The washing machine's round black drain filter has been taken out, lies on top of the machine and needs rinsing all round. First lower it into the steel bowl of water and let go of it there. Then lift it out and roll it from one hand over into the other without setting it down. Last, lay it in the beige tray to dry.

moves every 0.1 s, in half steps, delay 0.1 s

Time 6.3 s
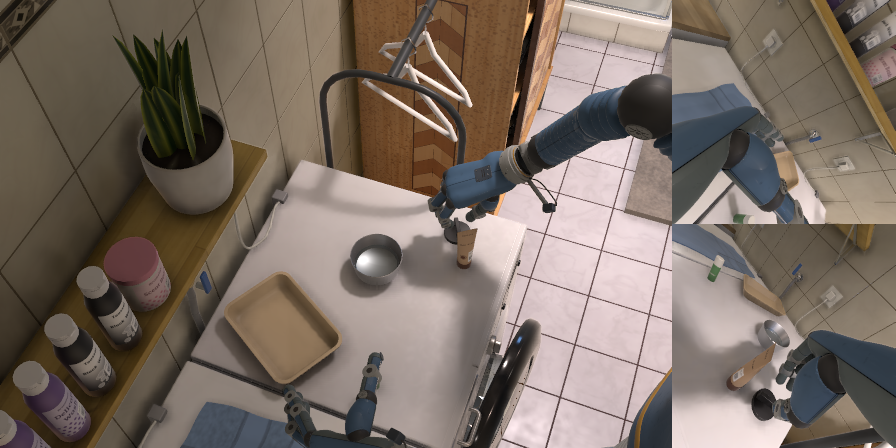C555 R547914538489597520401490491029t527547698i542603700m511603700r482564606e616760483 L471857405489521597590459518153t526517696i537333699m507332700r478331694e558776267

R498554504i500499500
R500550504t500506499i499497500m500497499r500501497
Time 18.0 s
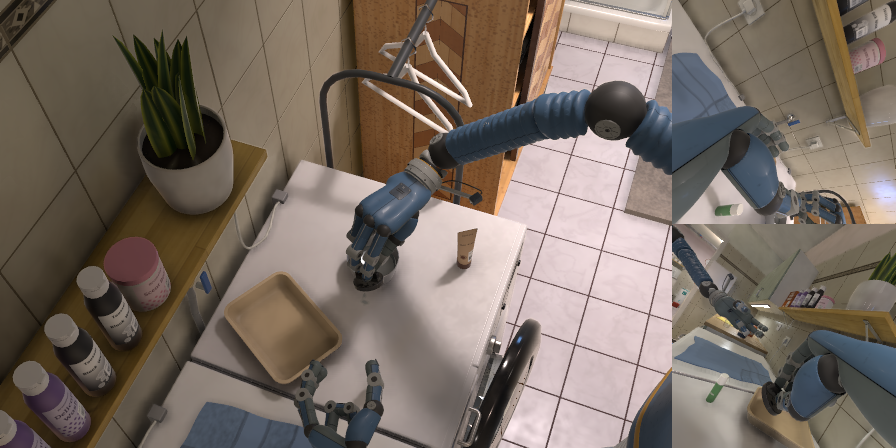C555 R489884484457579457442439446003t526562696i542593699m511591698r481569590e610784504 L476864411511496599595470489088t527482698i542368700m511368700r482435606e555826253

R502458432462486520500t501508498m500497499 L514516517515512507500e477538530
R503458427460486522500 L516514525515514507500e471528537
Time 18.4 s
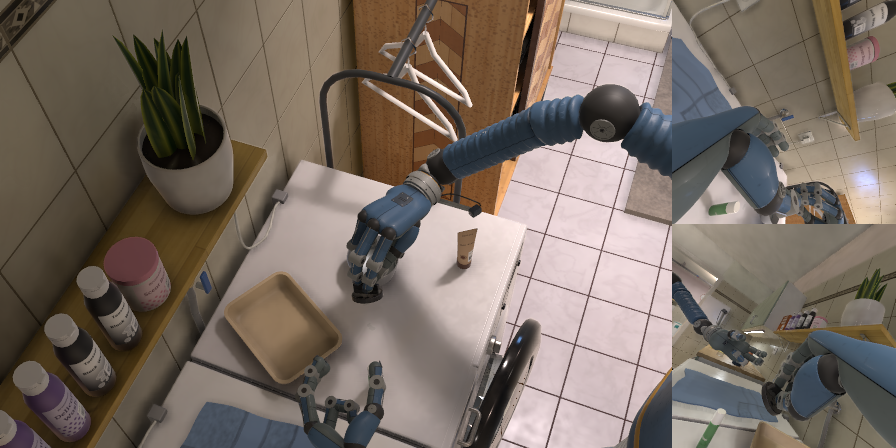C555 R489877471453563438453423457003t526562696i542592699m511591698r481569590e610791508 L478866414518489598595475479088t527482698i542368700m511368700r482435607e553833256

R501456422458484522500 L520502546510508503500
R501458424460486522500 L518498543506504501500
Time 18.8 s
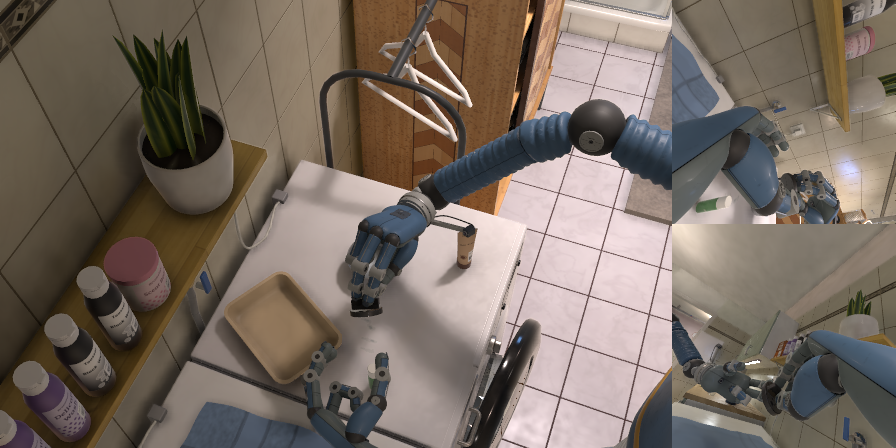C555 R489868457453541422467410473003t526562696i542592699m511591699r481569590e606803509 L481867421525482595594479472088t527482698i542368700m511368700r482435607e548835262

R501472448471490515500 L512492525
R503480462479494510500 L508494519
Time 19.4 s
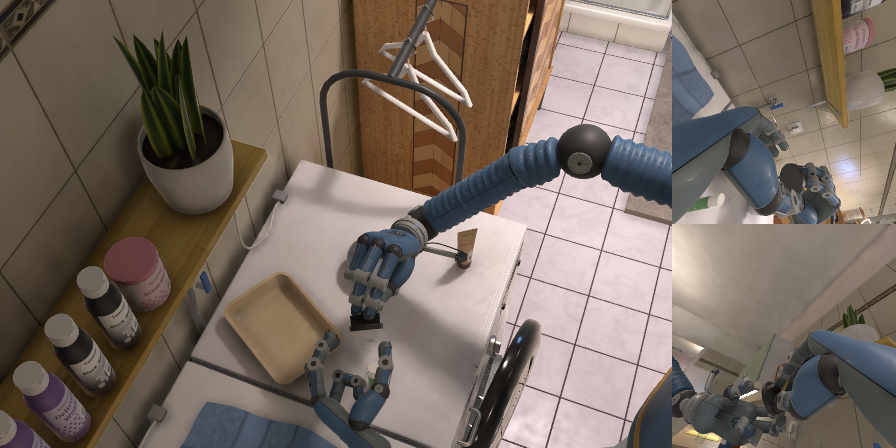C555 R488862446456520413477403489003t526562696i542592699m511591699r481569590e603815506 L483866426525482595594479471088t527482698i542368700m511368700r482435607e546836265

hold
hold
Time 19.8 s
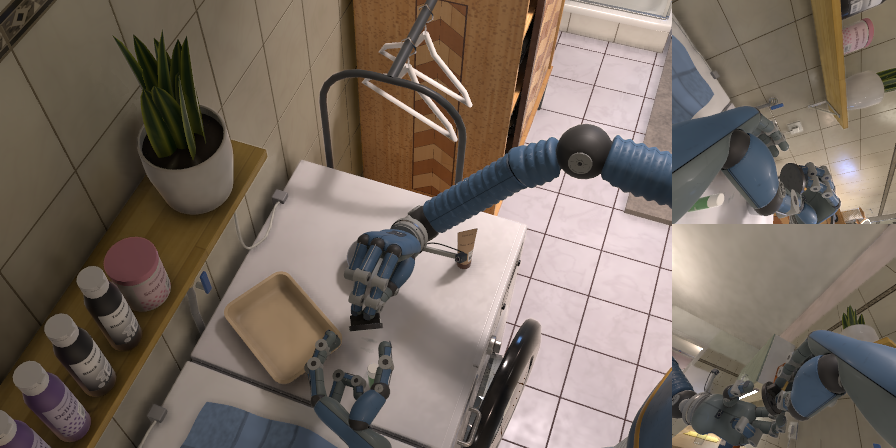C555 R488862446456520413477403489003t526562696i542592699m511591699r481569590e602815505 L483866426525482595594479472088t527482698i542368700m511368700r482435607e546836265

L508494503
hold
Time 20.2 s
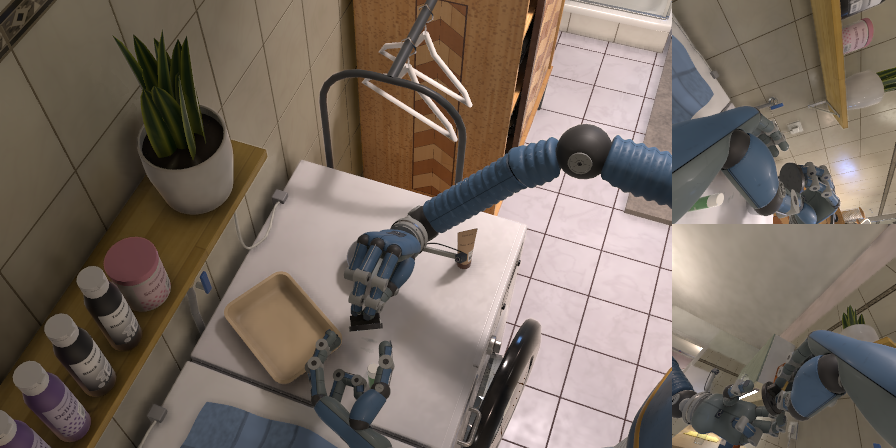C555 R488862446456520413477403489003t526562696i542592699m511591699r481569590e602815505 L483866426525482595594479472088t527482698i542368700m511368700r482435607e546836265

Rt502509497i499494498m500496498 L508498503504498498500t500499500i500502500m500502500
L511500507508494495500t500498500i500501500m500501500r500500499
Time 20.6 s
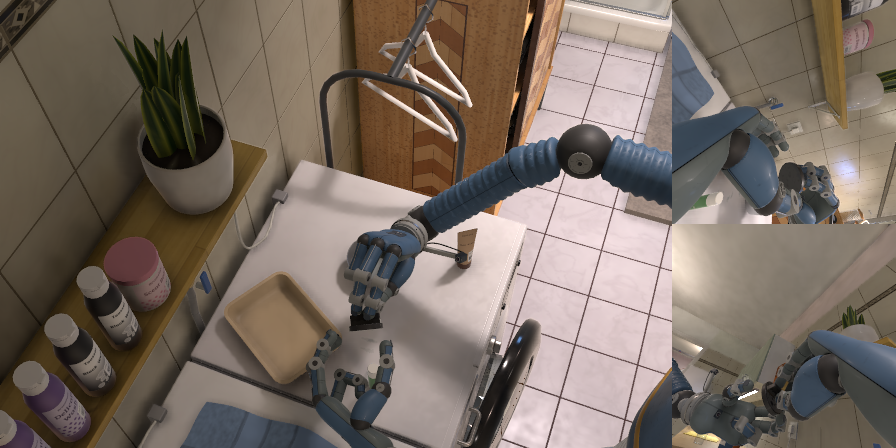C555 R488862446456520413477403489003t527562696i542592699m511591698r481569590e602815506 L483866426524481595594479472086t527481698i542369700m511369700r482435607e546837265

L522506522523484484500t500494500i500504500m500504500r500500498e489552531
L522506526525482484500t500501500i500501500m500501500r500500502e485550537
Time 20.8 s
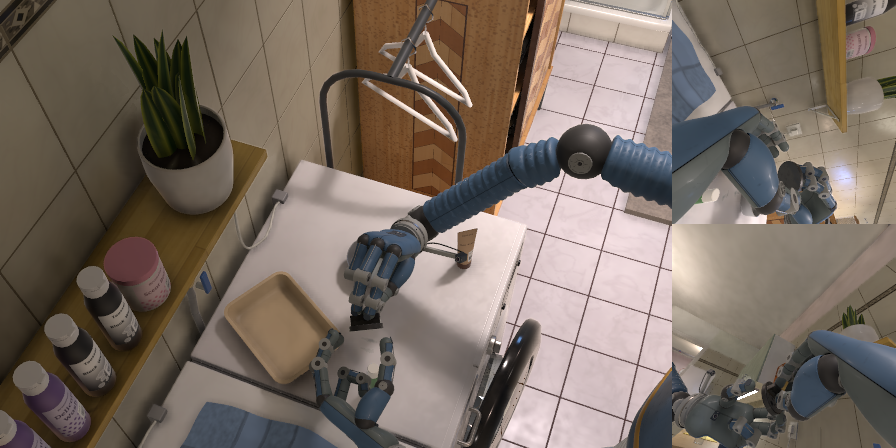C555 R488862446456520413477403489003t527562696i542592699m511590698r481569590e603815506 L485866428518473595594477475082t527478698i542370700m511370700r482435605e546842266

L523502530523482484500
L521498530519486486500t500498500i500504500m500504500
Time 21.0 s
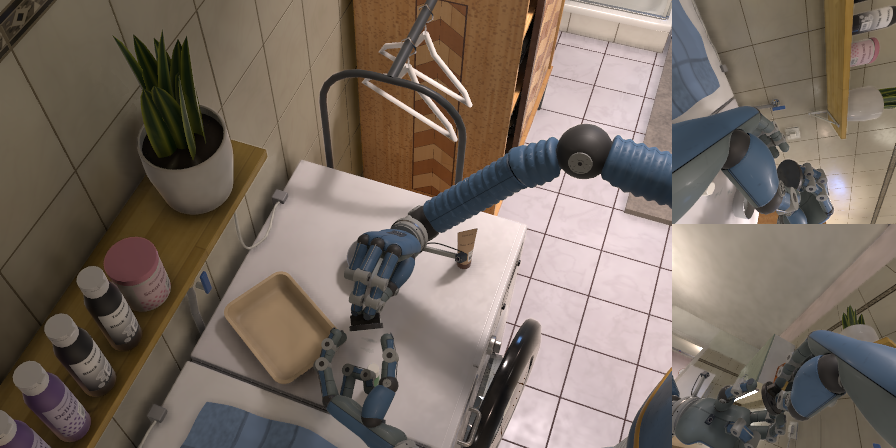C555 R488862446456520413477403489003t527562696i542592699m511590698r481569590e603815506 L485867429513468594594474478078t527477698i542372700m511372700r482435605e545844268

L515494531513490491500t500496500i500505500m500505500
L511492529i500505500m500505500
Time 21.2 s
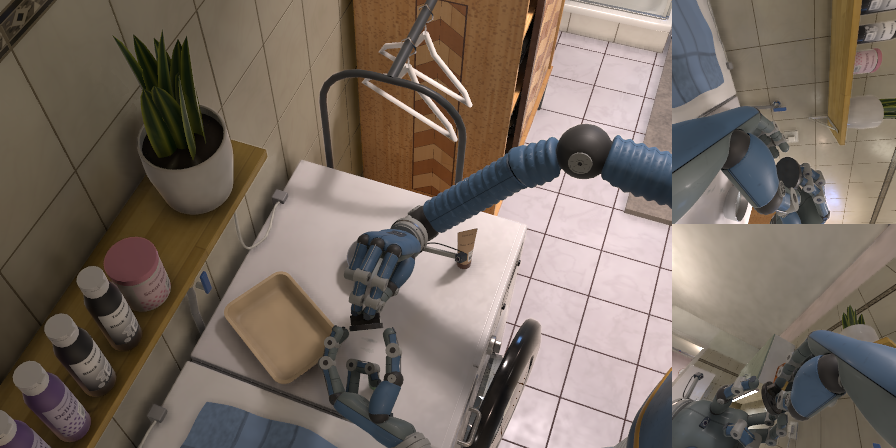C555 R488862446456520413477403489003t527562696i542592699m511590698r481569590e603815506 L487867432507462592594472481080t527478698i542372700m511372700r482435607e544847271

L508490521504498498500t500496500i500505500m500505500
Lt499496500i500505500m500505500
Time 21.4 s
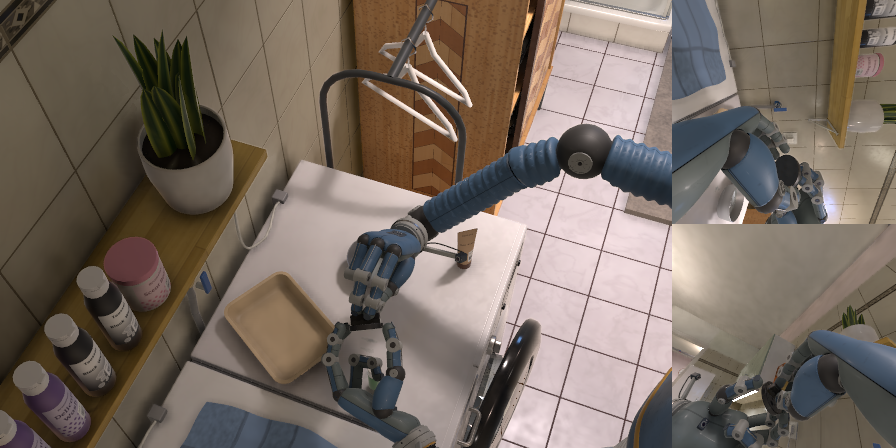C555 R488862446456520413477403489003t527562696i542592699m511590698r481569590e603815505 L487866434504459591594470482072t527475698i542376700m511376700r482435607e543849273

Li500505500m500505500
Lt500496500i500505500m500505500
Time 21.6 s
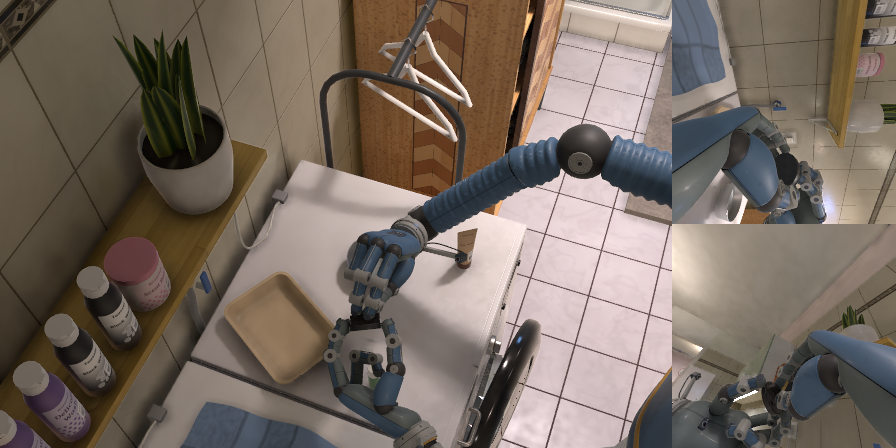C555 R488862446456520413477403489003t527562696i542592699m511590698r481569590e602815505 L487866436503458591594470483067t527473698i542379700m511379700r482435607e542849275

Lt500501500i500505500m500505500
Li500505500m501500500
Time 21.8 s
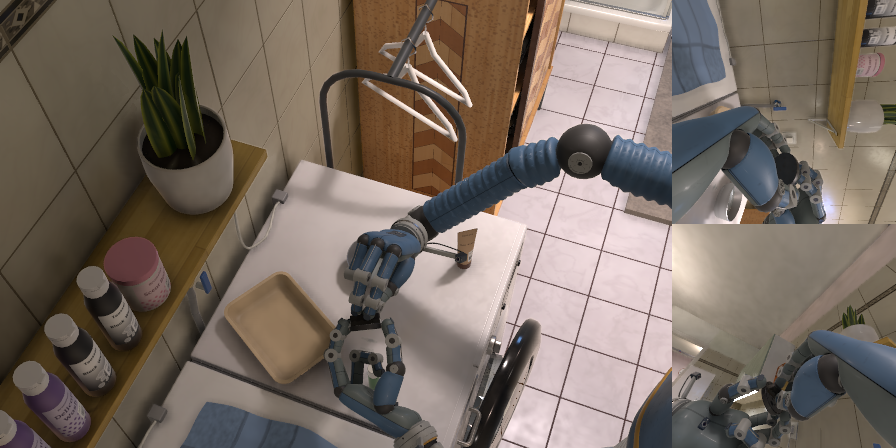C555 R488862446456520413477403489003t527562696i542592699m511590698r481569590e602815505 L487866435503458591594470483064t526472698i542382700m511382700r482435607e542849274

Lt500496499i500501499m500501499r500500499
Lt501489499i500502500m500503499r500500496
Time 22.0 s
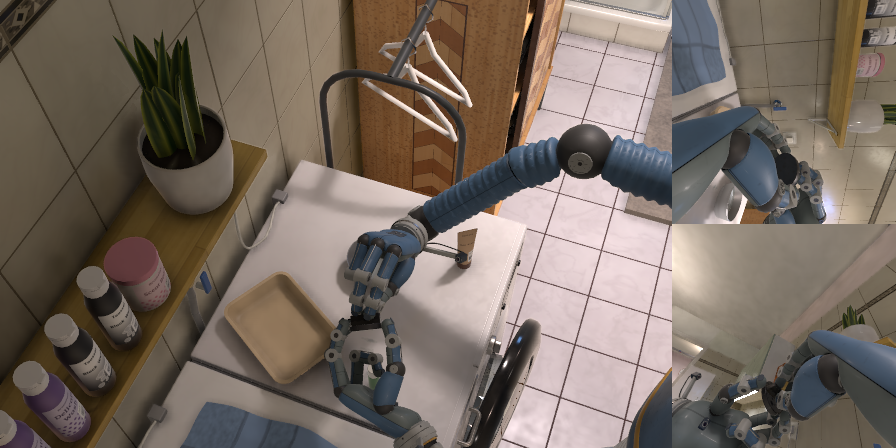C555 R488862446456520413477403489003t527563696i542592699m511590698r481569590e602815505 L487866435503458591594470483063t526473698i542384700m511383700r482435607e542849274

Lt501485498i499504499m500506498r500500495
L504496502i499506499r500500495
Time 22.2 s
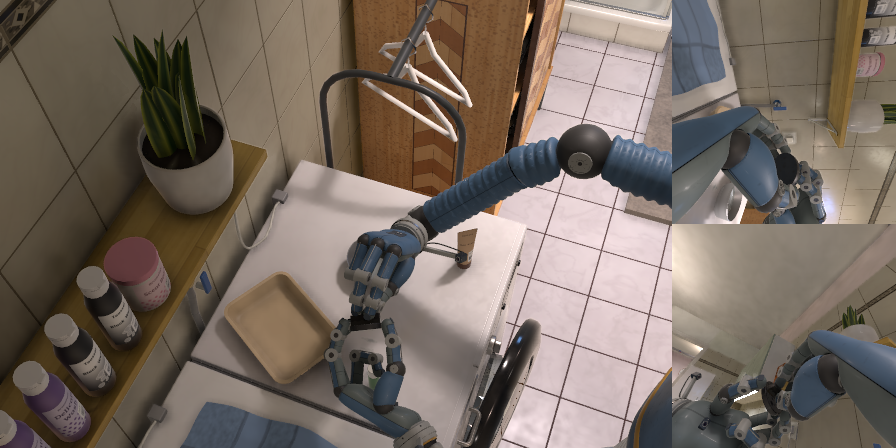C555 R488862446456520413477403489003t527562696i542592699m511590698r481569590e602815505 L487866436504458591594470482061t527470698i542383700m511383699r482435604e542849275

Rt501504499i499497499m500498499 Lt501486498i499507499m500508498r500500495
Rt500501500i500499500m500500501 Lr500500495
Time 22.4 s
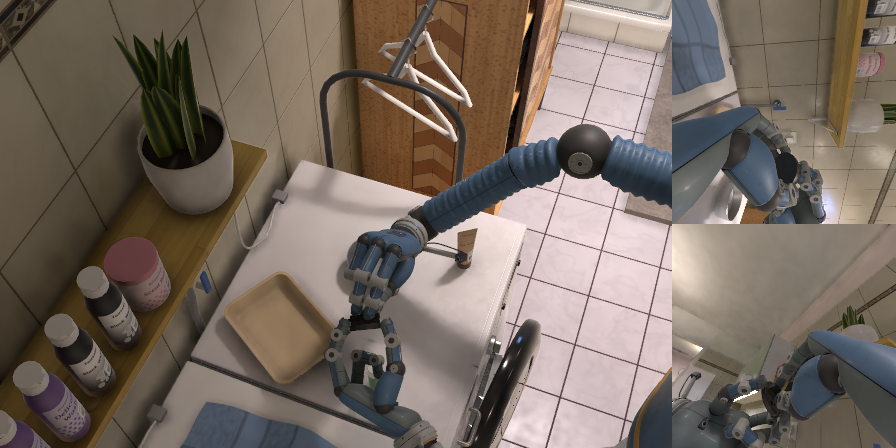C555 R488862446456520413477403489003t527562696i542592699m511590698r481569590e602815505 L487866436504458591594470482060t527470698i542384700m511383699r482435602e542849275

Rt500498500i500502500m500502500 Lr500499495
Rt500497500i500503500m500503500 Lr500499496
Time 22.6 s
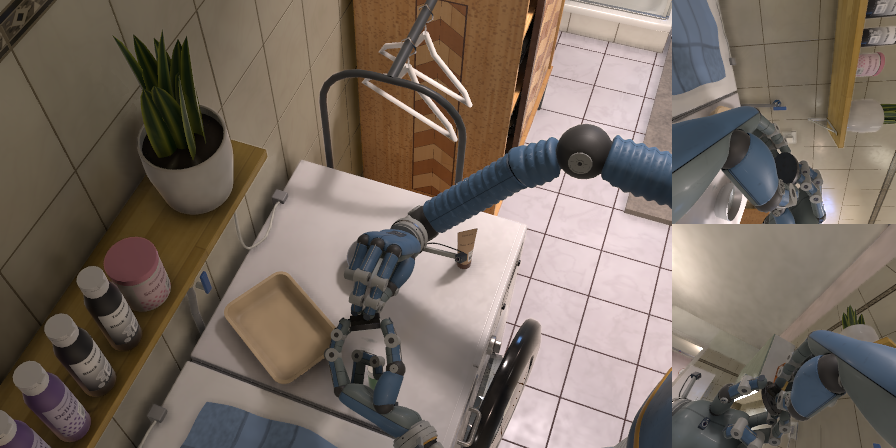C555 R488862446456520413477403489004t526562697i542593699m511590698r481569590e602815505 L487866436504458591594470482060t527470698i542384700m511383699r482435599e542849275

Rt500496500i500504500m500505500 Lr500499496
Rt500492500i500506500m500507500r500498504 Lr500499496
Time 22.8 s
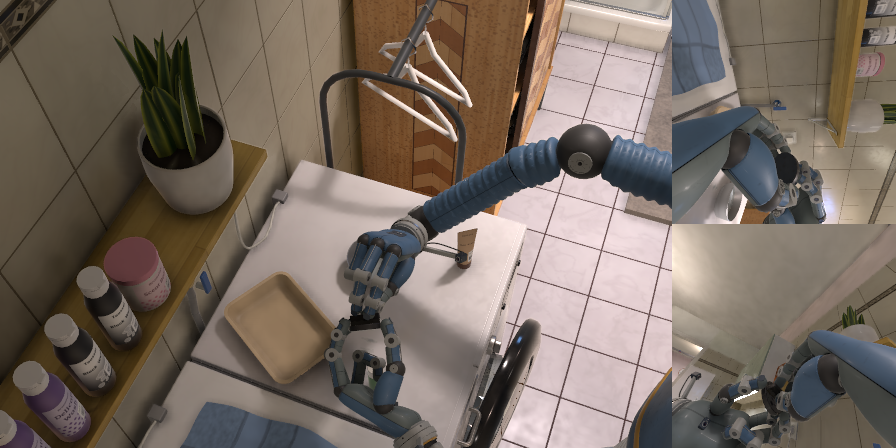C555 R488862446456520413477403489007t526560697i542594699m511592698r481569590e603815505 L487866436504458591594470482060t527470698i542384700m511383699r482434596e542849275

Rt500492501i500504500m500506501r501497509
Rt500491501r501496511 Lr499498497
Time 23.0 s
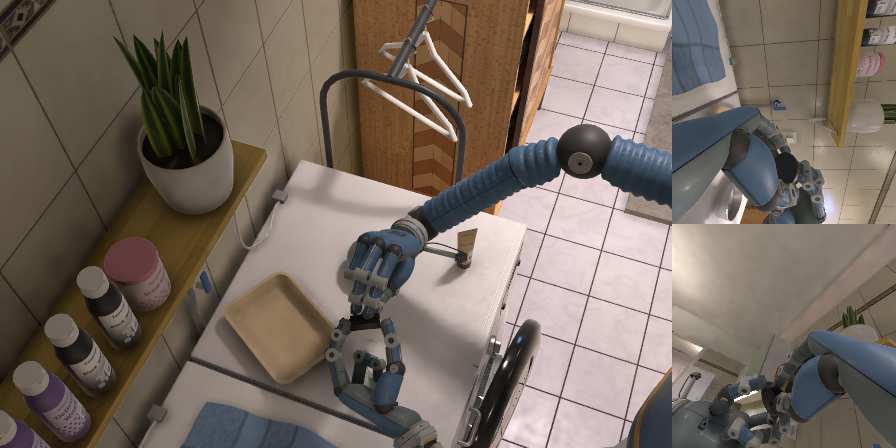C555 R488862446456520413477403489012t526558696i542597700m511595699r481568591e603815505 L487866436504458591594470482060t527470698i542384700m511383699r482434593e542849275

Rt501492502m500502501r501498510
Rt501493502r500499507
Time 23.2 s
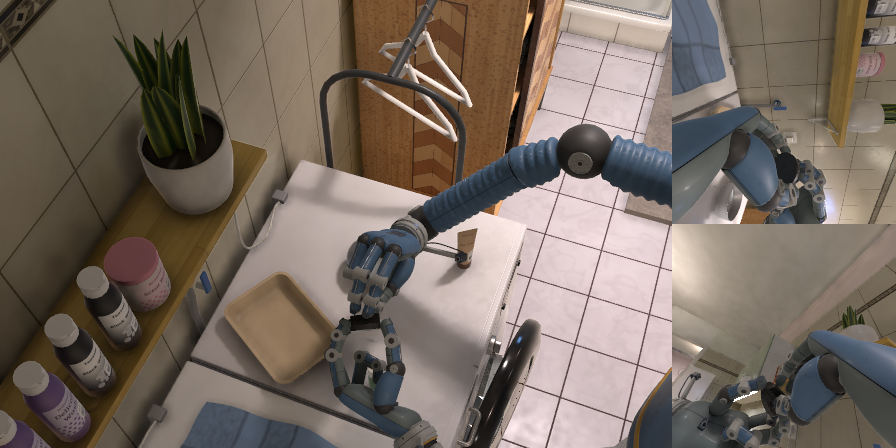C555 R488862446456520413477403489020t526553697i542599699m511599699r482565600e603815506 L487866436504458591594470482060t527470698i542384700m511383699r481432591e542849274

R505494506t501492502i500502500m500502500
R505490516t501492501r500500503
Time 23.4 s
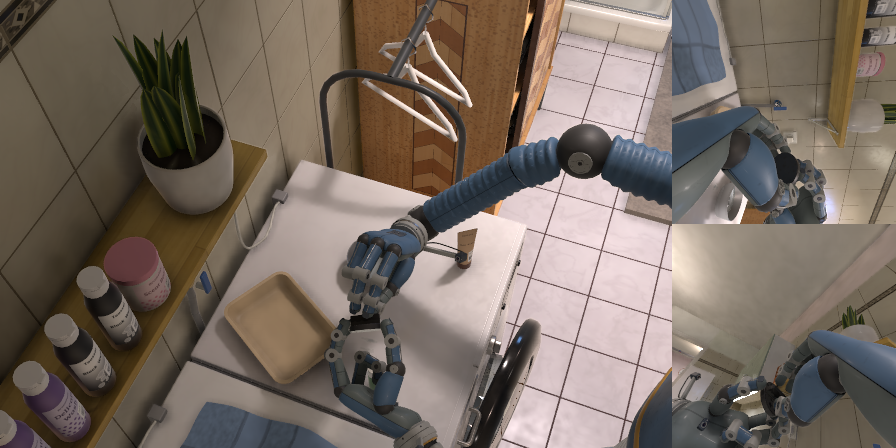C555 R488862446456520413477403489023t526551698i542599699m511599700r482565604e603815506 L487866435504458591594470482060t527470698i542384700m511384699r481432591e542849274

R509482533t501488501i500506500m500506500
R513474551t501490500
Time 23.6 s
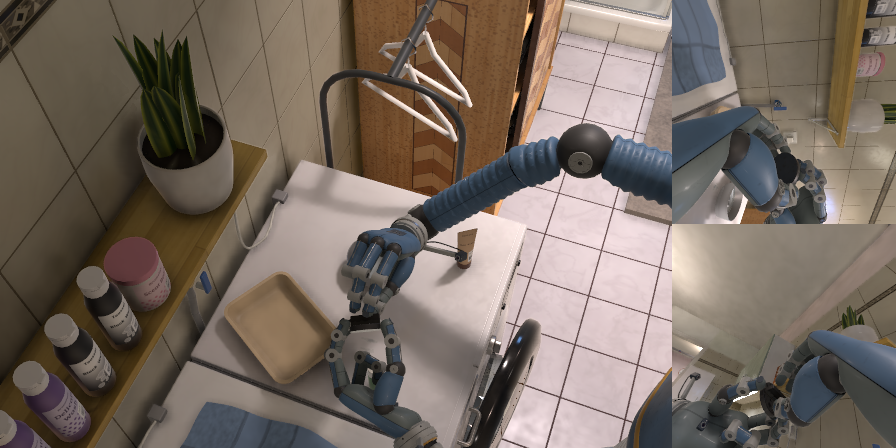C555 R488862447456520413477403489028t526547698i542601699m511601699r482565606e603815506 L487866435504458591594470482060t527470698i542384700m511384699r481432591e542849274

R519466573t500495499i500507500m500508500 L500498504498500500500
R524460586t500492499i500513500m500513500 L495502507492502503500
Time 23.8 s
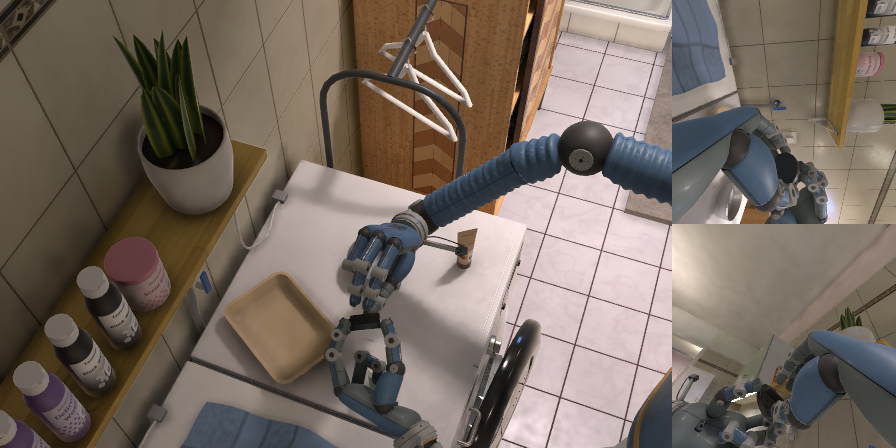C555 R489860450455520413477403489039t527539699i542604699m511604700r482565607e604814507 L487866436504458591594470482060t527470698i542384700m511383699r481432591e542849275

R526460592t500498500i500507500m500507500 L485508511485502507500
R528460586t500491500i500512500m500512500 L475516516475504510500
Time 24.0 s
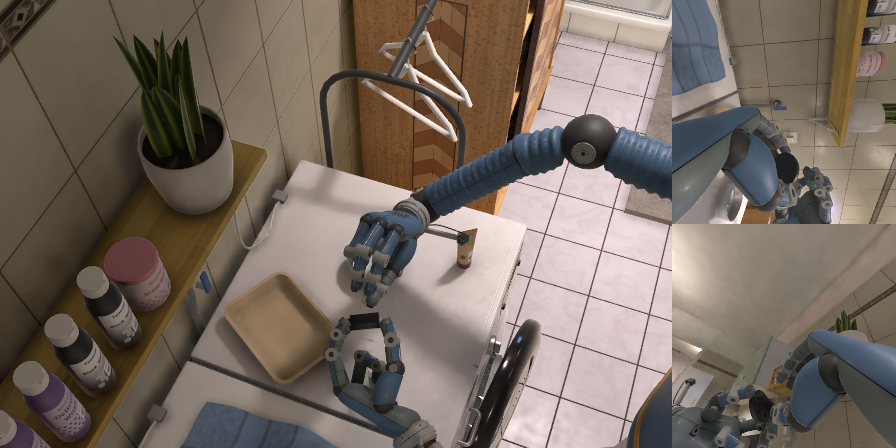C555 R490857457455520413477403489047t527537698i542609699m512610699r482565607e606812511 L487866436504459591594470483060t527470698i542384700m511383699r481432591e542849275

R524468570t500496500i500505500m500505500e517514531 L464524523467506513500
R521476552t500488500i500512500m500512500 L456528528461506516500
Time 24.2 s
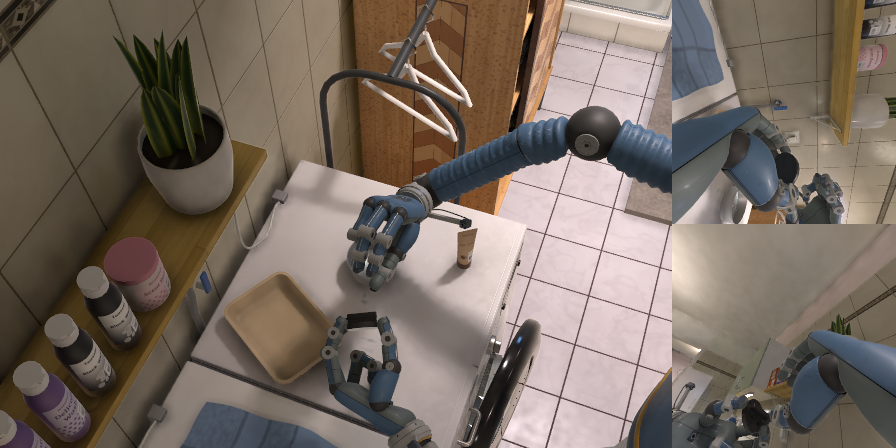C555 R492854465455520413477403489055t527534698i542615700m512615700r482565607e608810514 L485868438506465594594471483060t527470698i542384700m511383699r481432591e541847275

R513484533t500483500i500517500m500517500 L453530530457506516500
R510490517t500476500i500523500m500523500 L453532532455506516500
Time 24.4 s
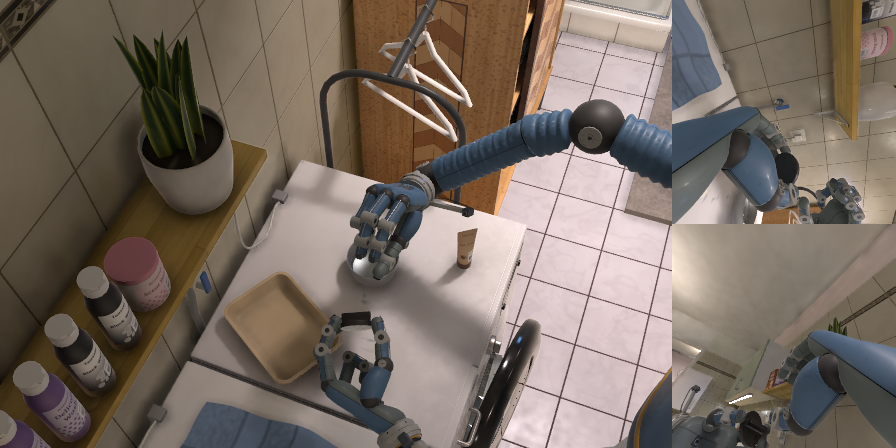C555 R494852471455520413477403489066t527529698i542621700m512621700r482565607e610809517 L481871440510475596595474484060t527470698i542384700m511383699r481432590e540844276

Rt500475500i500526500m499526500 L453530532455506516500
Rt500475500i500523500m499526500 L453532534455506518500
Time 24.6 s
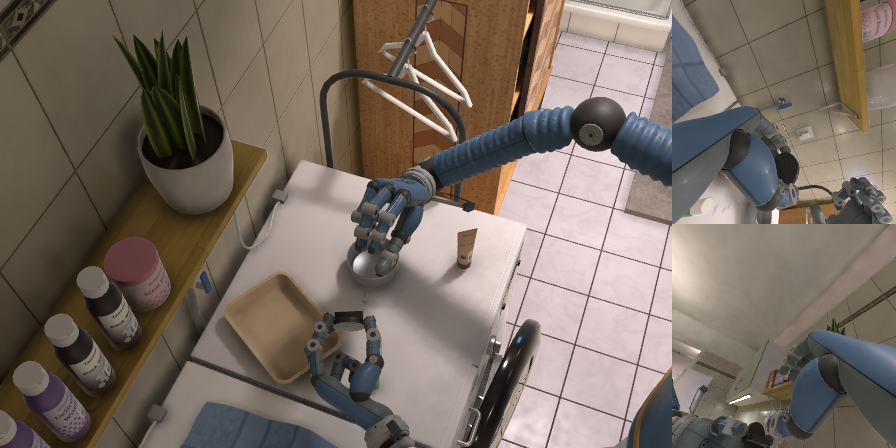C555 R494851472456520413477403489093t526515698i542635700m512635700r482565607e610809518 L477875443513488598596476485060t527470698i542384700m511383699r481432590e539841279

Rt501486501i500516501m500521500 L453530536455506518500
Rt500490500 L451532539453506518500
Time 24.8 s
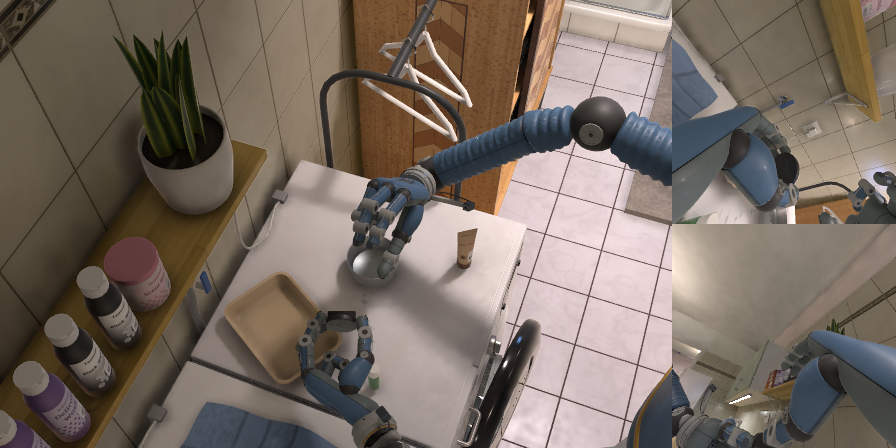C555 R494851473456520413477403489127t526499698i542652700m511652700r482565607e610809518 L473879446516501599597479485060t527470698i542384700m511383699r481432590e536836282

Rt500493499i500504500 L451530539453506518500
Ri500504499 L451530539453504518500
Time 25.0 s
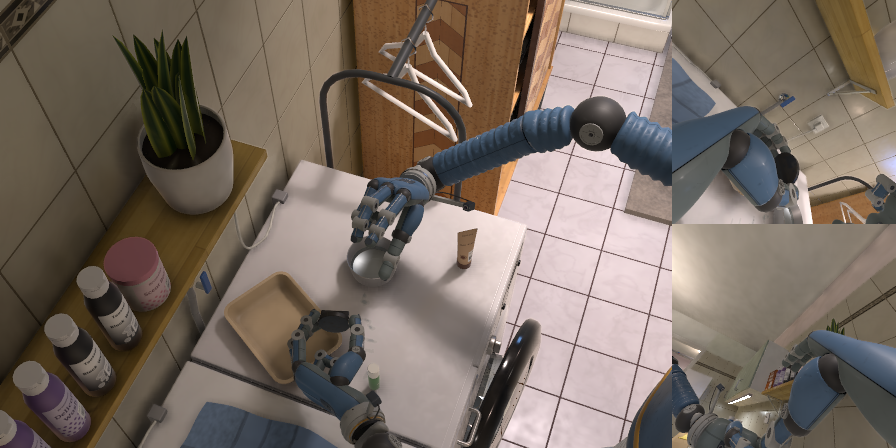C555 R494851473456520413477403489144t527492699i542660701m511663700r482565607e610809518 L469883449518515597597482485060t527470698i542384700m511383699r481432590e534830288

Rt500497499 L453530536453504518500
L453530538454504520500
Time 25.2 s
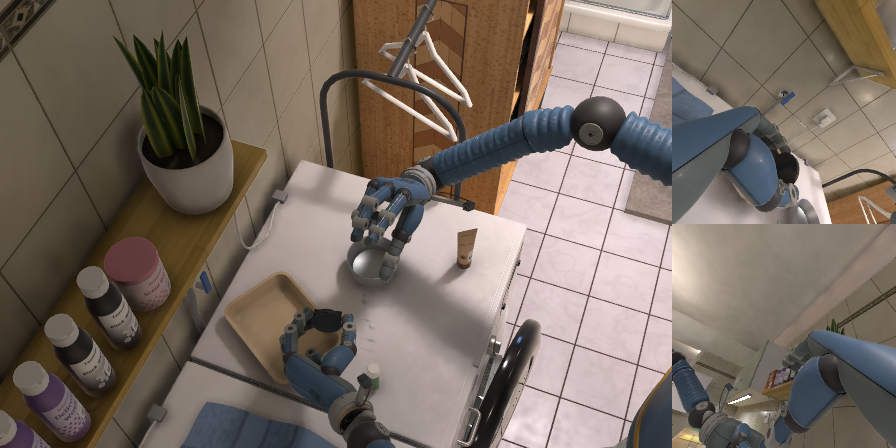C555 R494851473456520413477403489150t526487698i542661700m511664700r482565607e610809518 L464887452519528594598485484060t527470698i542384700m511383699r481432590e531822295

L451530539454504520500
L451532541454504520500
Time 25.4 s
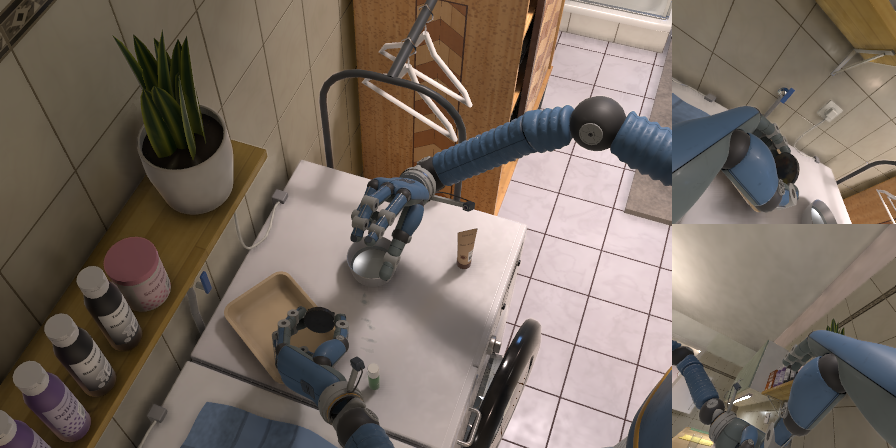C555 R494851473456520413477403489151t527486697i542663700m511664700r482565607e610809518 L460891455520541589598488484060t527470698i542384700m511383699r481432590e530813305

L453532540452504520500
L456534542452506520500
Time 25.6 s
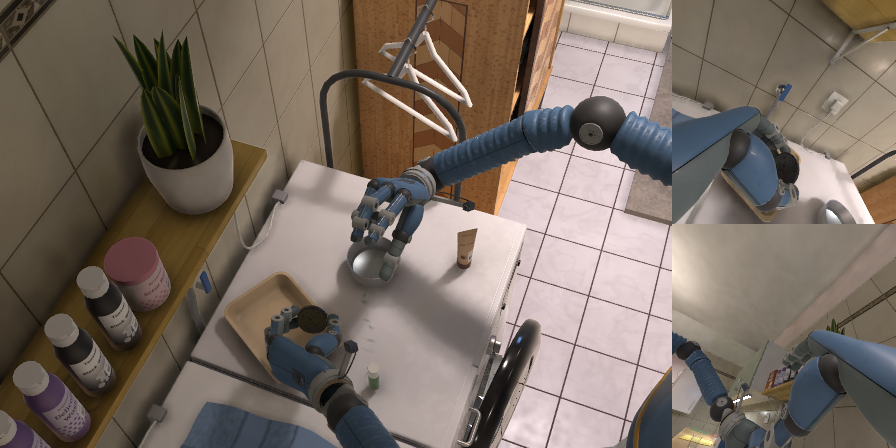C555 R494851473456520413477403489152t527486697i542664700m511664700r482565607e610809518 L455895458519553583598491483060t527470698i542384700m511383699r481432590e529806315

L456536544454504520500
L456544544454504520500
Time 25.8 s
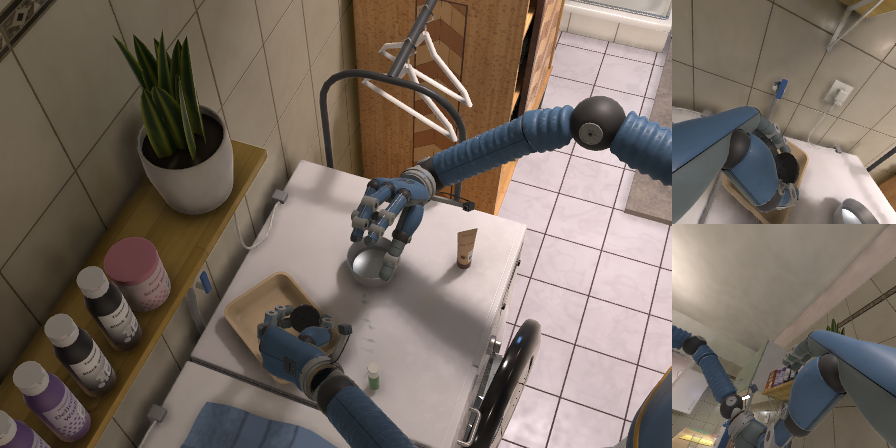C555 R494851473456520413477403489152t527486697i542664700m511664700r482565607e610809518 L450900461518567572598494481060t527470698i542384700m511383699r481432590e530799333

L460556544458504520500
L463574539462504520500
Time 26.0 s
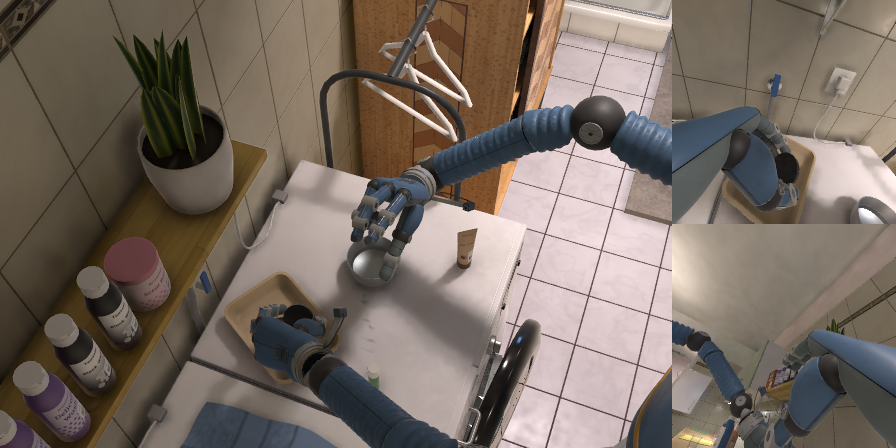C555 R494851473456520413477403489152t527486697i542664700m511664700r482565607e610809518 L447903464517575564598495480060t527470698i542384700m511383699r481432590e530799339

L475586530469502515500
L488586517
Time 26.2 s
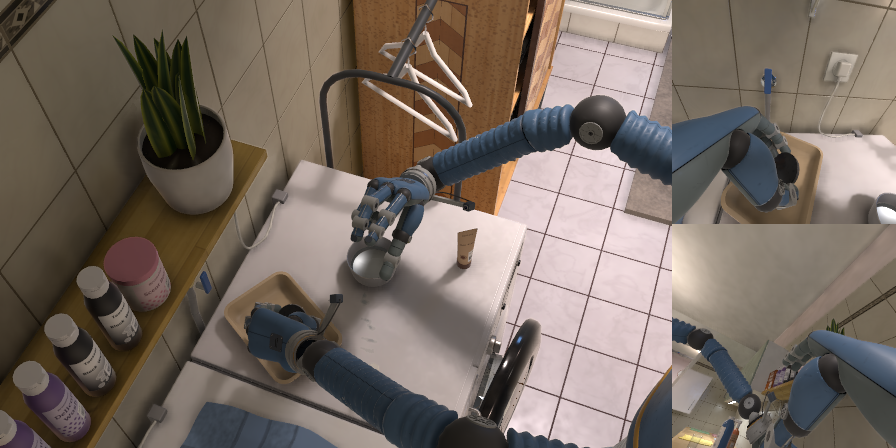C555 R494851473455520413477403489152t527486697i542664700m511664700r482565607e610808518 L443909467515583555598497478060t527470698i542384700m511383699r481432590e532801350

R504496498 L499572508493498507500
L504556500
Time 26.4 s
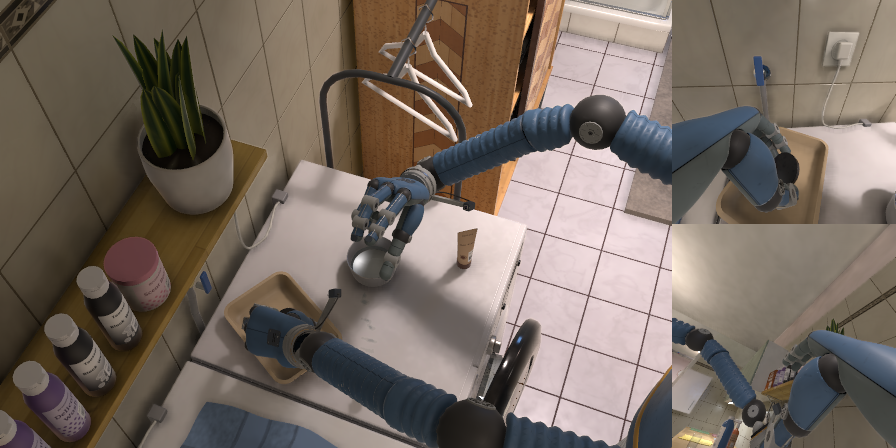C555 R494851473455520413477403489152t527486697i542664700m511664700r482565607e611808518 L441917468513587548597498477060t527470698i542384700m511383699r481432590e532806358

L506536499
L506518497
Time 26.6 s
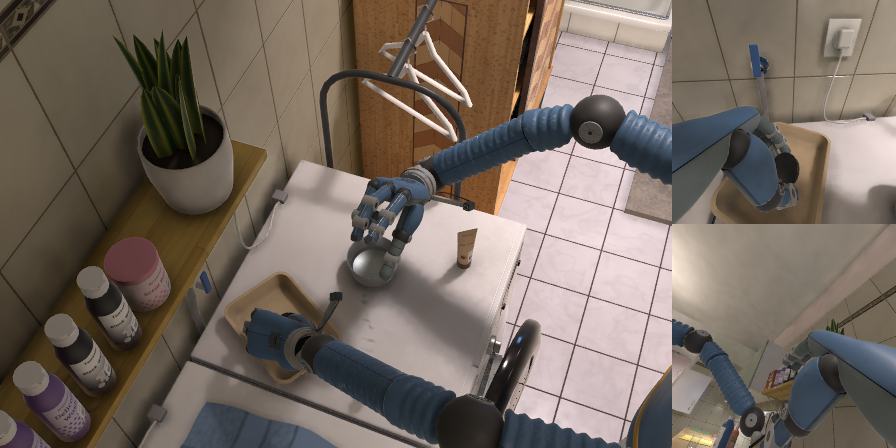C555 R494851473455520413477403490152t527486697i542664700m511664700r482565607e611808518 L440923469512587547597499477060t527470698i542384700m511383699r481432590e533809360

R504496500 Lt500487498m500506499r500499499
hold
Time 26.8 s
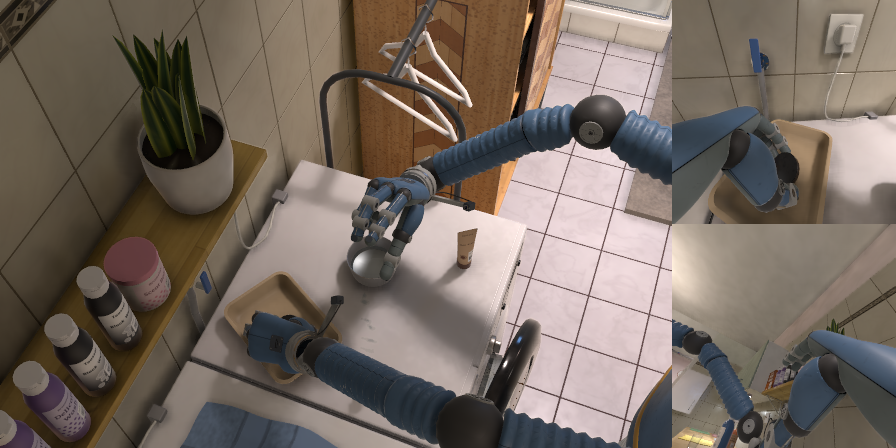C555 R494851473456520413477403489152t527486697i542664700m511664700r482565607e611808518 L440925468511587548598499478060t527470698i542384700m511383699r481432590e533810361

hold
Lt499493499i500503499m500503499
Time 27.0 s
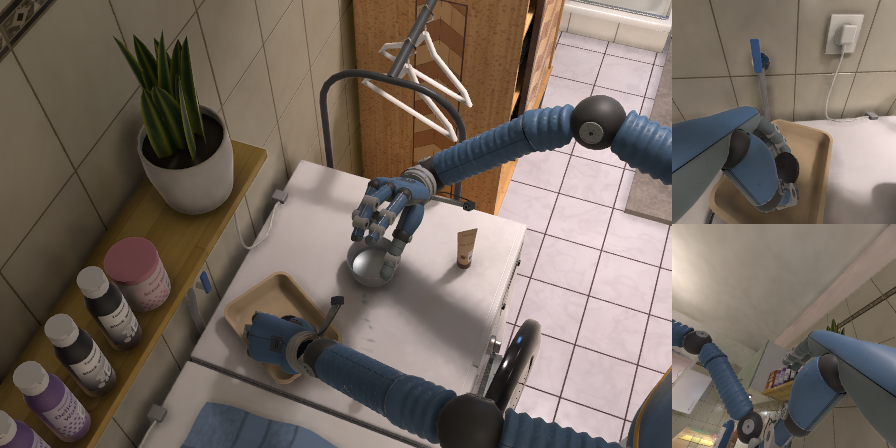C555 R495851473456520413477403489152t527486697i542664700m511664700r482565607e611808518 L440925468511587548598500478060t527469698i542384700m511383699r481431590e533810361

L508502501t500501500i500501500m500501500r500501501
Lt500502500i500499500m500499500
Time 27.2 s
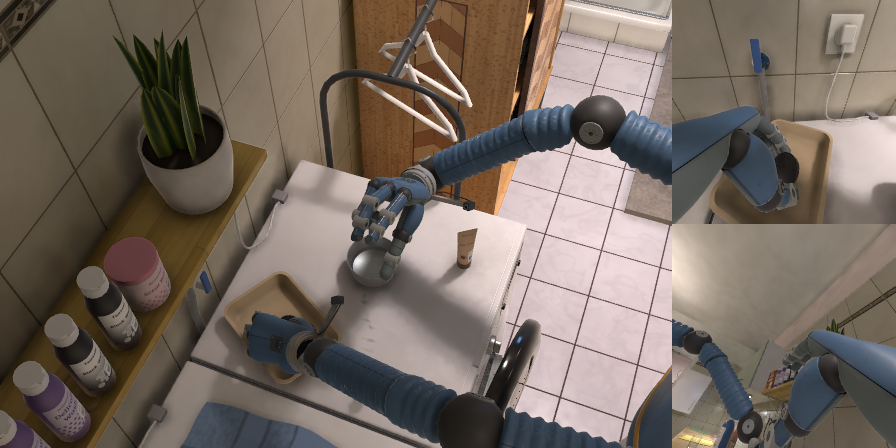C555 R494851473456520413477403489152t527486697i542664700m511664700r482565607e610809518 L440925468511587548598500478060t527470698i542384700m511383700r481431590e533810361

Lt500503500i500497500m500497500
Lt500503500i500496500m500496500
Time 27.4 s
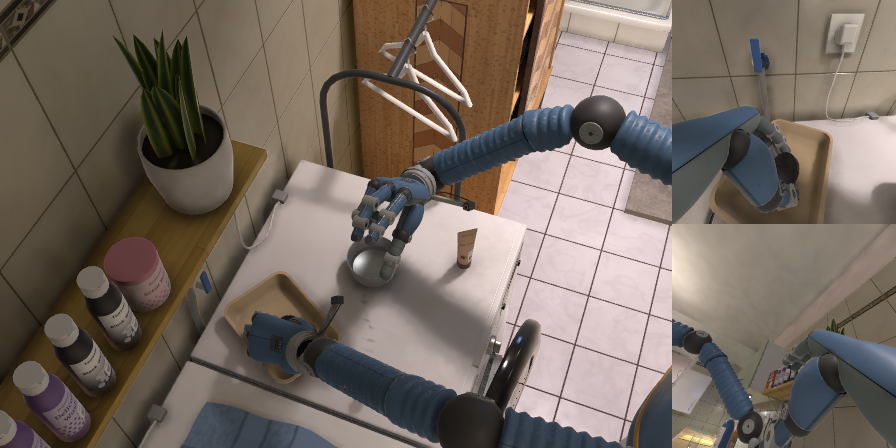C555 R494851473456520413477403489152t527486697i542664700m511664700r482565607e610809518 L440925468511587548598500478062t528471698i542383700m511383700r481432590e533810361

Lt500507500i500490500m500492500r500501504
Lt499506500m500489500r500502508
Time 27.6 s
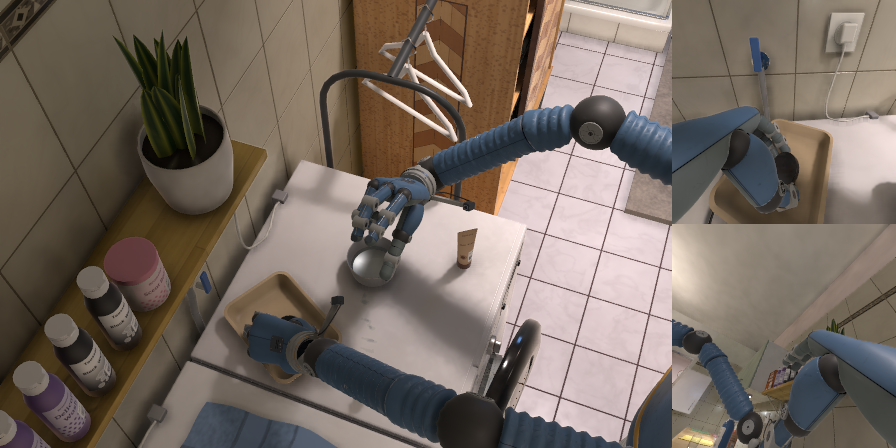C555 R494851473456520413477403489152t527486697i542664700m511664700r482565607e610809518 L440925468511587548598500478066t528473698i542381700m511381699r481432591e533810361

Lt499504500m500489500r501504510
Lm500492500r501502510
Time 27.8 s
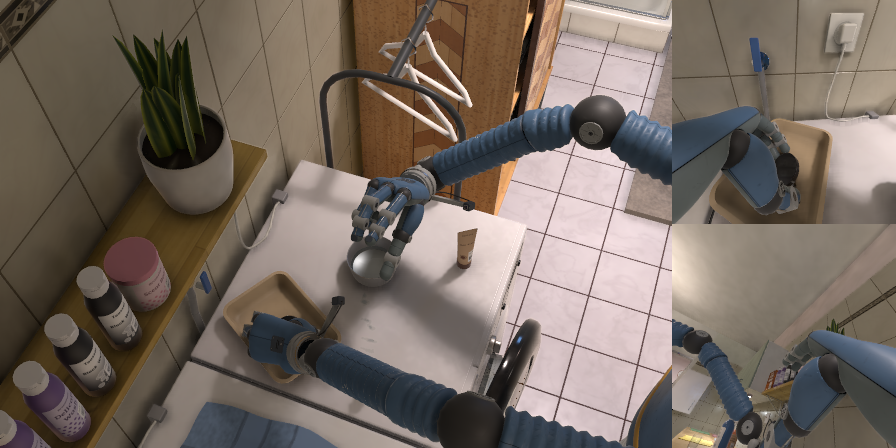C555 R494851473456520413477403489152t527486697i542664700m511664700r482565607e610809518 L440925468511587548598500478076t527477698i542374700m511376699r481433594e533810362

Lr500501508
L506490501
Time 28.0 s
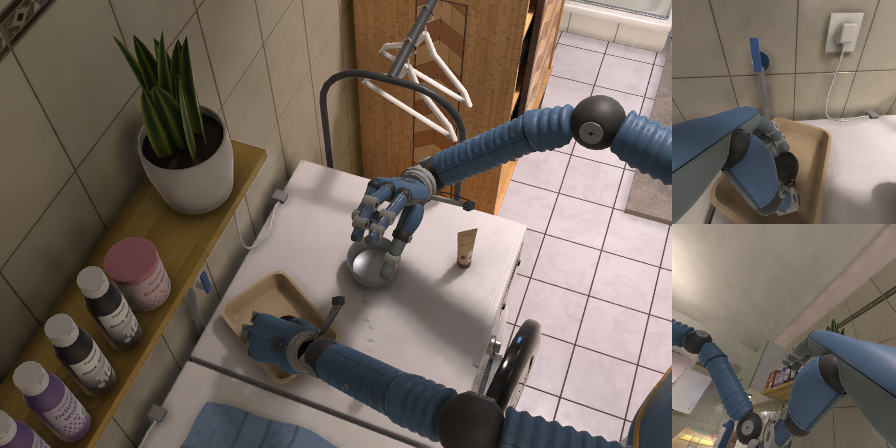C555 R494851473456520413477403489152t527486697i542664700m511664700r482565607e610809518 L440925468511587548598500478081t527478698i542373700m512370699r482436602e533810362

L506478501m499499501
L508460499r500500501
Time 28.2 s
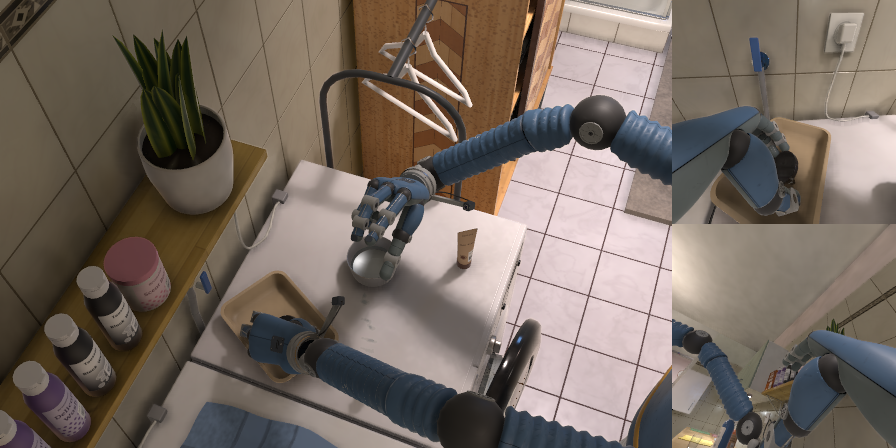C555 R494851473456520413477403489152t527486697i542664700m511664700r482565607e610809518 L440925468511587548598500478082t527478698i542372700m512369699r481435605e533810362

L514438497m500503500
L525420488t500509500i500490500m500495500
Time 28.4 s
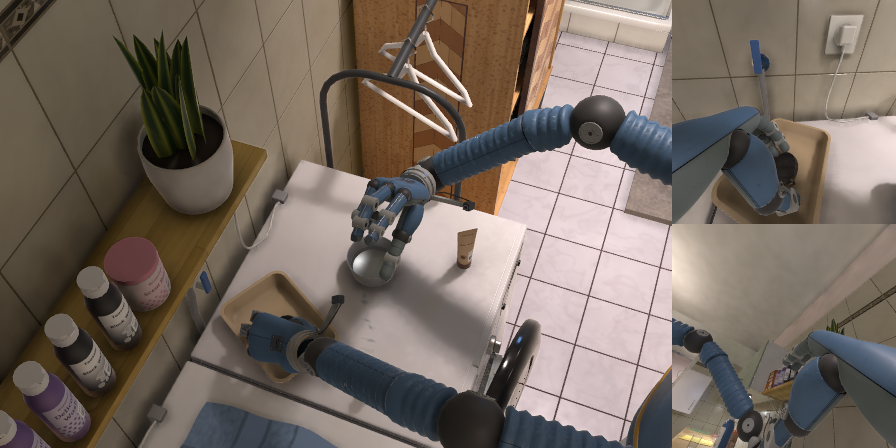C555 R494851473456520413477403489152t527486697i542664700m511664700r482565607e611809518 L440923468511587548598500478082t527478698i542372700m511368700r481435606e533808361

L538406480t500513500i500487500m500490500
L553402469t500508500i500492500m500494500
